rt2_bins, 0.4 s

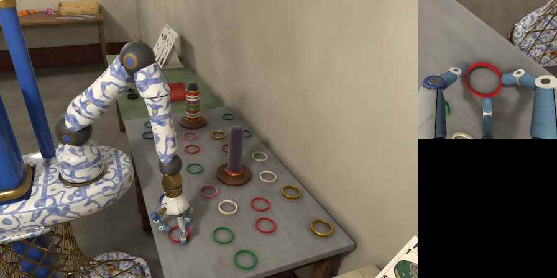R 332 -238 6, 2 -19 -98, -8 98 -19, 62, tips 0 -50 149, 29 18 133, -28 16 133. Base. Camera 168 -989 837, 29 80 -52, 95 -33 2

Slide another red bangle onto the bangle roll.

0 152 147 169 128 128 128 171 128 128 128 128 128 128 129 129 128 128 128 128
